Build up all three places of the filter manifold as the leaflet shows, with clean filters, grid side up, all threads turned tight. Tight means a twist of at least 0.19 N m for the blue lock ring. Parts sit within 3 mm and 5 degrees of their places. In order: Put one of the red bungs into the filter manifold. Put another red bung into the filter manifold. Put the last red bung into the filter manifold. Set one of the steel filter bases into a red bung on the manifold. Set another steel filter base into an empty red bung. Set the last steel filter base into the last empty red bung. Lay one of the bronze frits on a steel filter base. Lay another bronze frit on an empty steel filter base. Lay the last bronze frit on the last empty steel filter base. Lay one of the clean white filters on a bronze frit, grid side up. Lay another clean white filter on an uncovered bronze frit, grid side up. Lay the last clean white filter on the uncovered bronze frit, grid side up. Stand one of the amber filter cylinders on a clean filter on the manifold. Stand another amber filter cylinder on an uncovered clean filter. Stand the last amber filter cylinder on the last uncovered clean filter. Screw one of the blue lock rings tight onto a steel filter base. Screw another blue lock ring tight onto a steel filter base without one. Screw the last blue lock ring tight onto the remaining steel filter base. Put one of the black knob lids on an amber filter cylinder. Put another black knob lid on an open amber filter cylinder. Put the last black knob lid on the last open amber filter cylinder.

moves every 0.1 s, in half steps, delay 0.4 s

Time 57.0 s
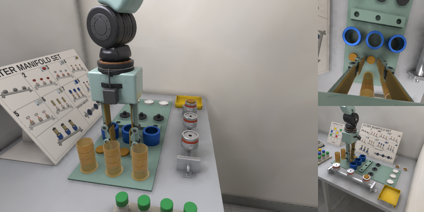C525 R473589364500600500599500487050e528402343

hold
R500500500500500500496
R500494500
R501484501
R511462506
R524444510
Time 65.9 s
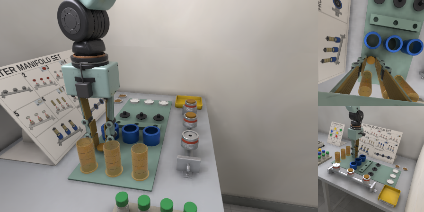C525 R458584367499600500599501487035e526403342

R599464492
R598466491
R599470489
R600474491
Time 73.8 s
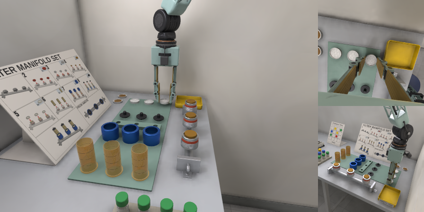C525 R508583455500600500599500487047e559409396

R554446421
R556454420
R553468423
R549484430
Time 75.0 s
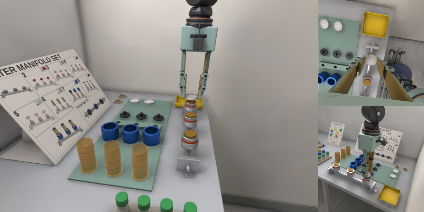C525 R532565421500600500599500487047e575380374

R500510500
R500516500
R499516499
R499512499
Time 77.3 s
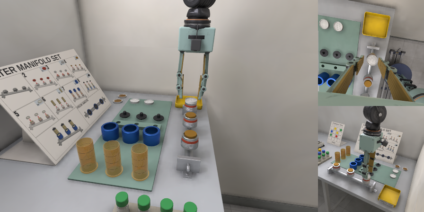C525 R529563424500600500599500487059e573381375

R420528573
R422536572
R423540570
R427548566
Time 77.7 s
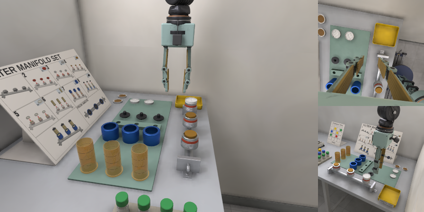C525 R513564438501600499599498487059e564393383

R436554558
R452552545
R470544527
R486530511
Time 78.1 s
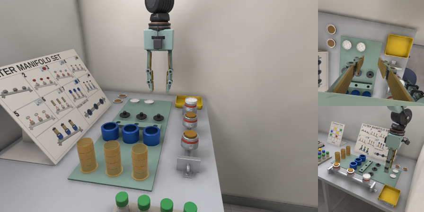C525 R496571453502600498599498487059e554410392

R494518503
R499508501
hold
hold
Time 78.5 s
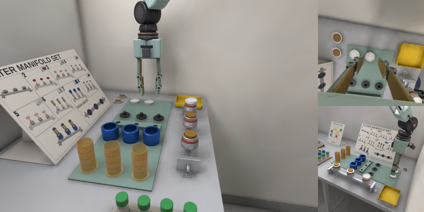C525 R487581461502600498599498487059e549421397

hold
R500508500
R501516499
R501526499
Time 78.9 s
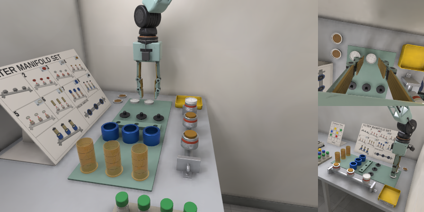C525 R487583461500600500599500487059e549421397

R500528500
R500522500
R500514500
hold
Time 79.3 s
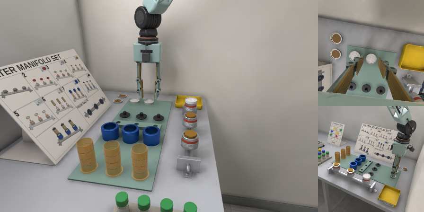C525 R487584461500600500599500487059e548421397

hold
hold
R500500500500500500485
hold
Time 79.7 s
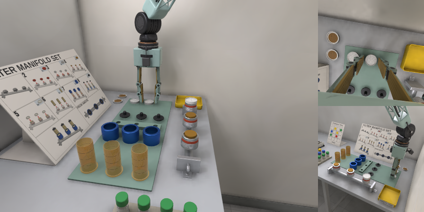C525 R487589461500600500599500487059e547424399

hold
hold
R500498500
R500494500
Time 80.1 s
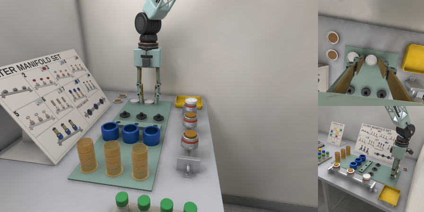C525 R487589461500600500599500487058e547424399

R501486499
R507470487
R516454473
R527444451
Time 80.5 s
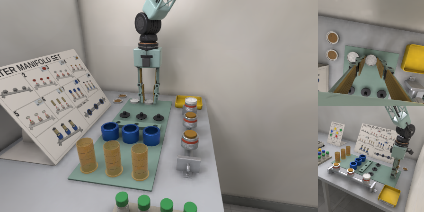C525 R487589461500600500599500487047e547424398

R539446431
R546452418
R549456415499500499500
R550464414
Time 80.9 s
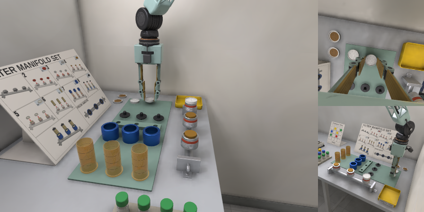C525 R489583458500600500599500487047e549418396

R550468411
R551472410
R551472410
R551476410
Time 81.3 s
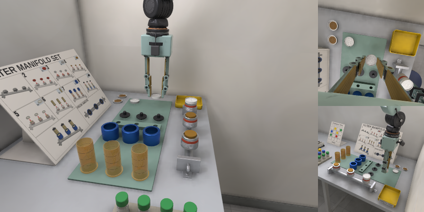C525 R499571440499600502599502487047e558397382

R551480410
R553484408
R551488410
R549496415
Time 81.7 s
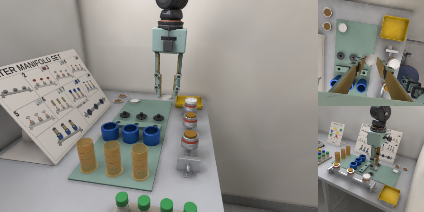C525 R510565421498600502599502487047e564384371

R543502424
R531510446
R519516468
R509514486
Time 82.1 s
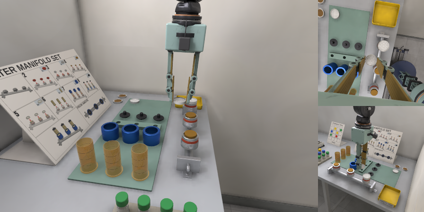C525 R522562402499600502599502487047e569375360

R501508496
hold
R500502500
hold
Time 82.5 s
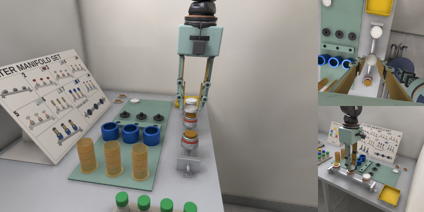C525 R528564391499600501599501487047e569374358

hold
R500504500
R500508500
R500514500
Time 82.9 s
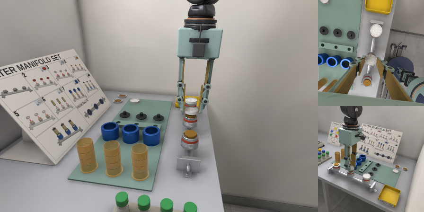C525 R528565391500600500599500487047e569375358

R500516500
R500512500
R500506500
hold
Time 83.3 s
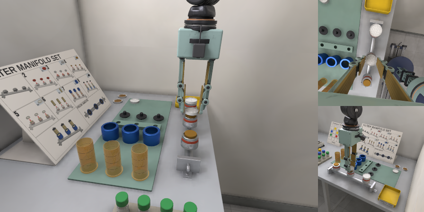C525 R528566391500600500599500487047e568376359

R500502500
hold
hold
R500500500500500500512
